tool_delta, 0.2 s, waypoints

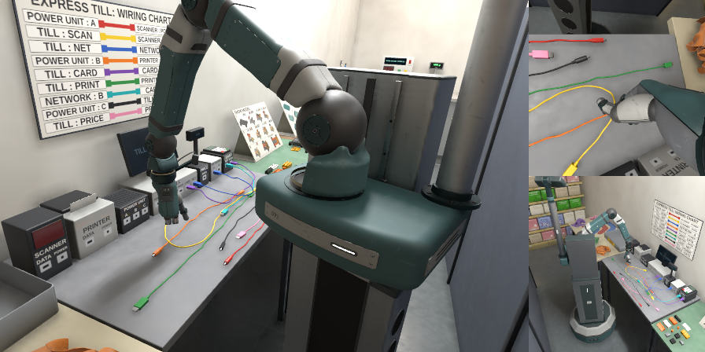R -243 463 834, -14 80 58, 19 60 -78, 0, tips 53 53 113, 21 54 125, 5 37 70. Base. Camera 1343, 2 36 93, 100 -5 0

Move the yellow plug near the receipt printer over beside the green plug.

R486464519500502502500t500500500i500500500m500501500 B500500500
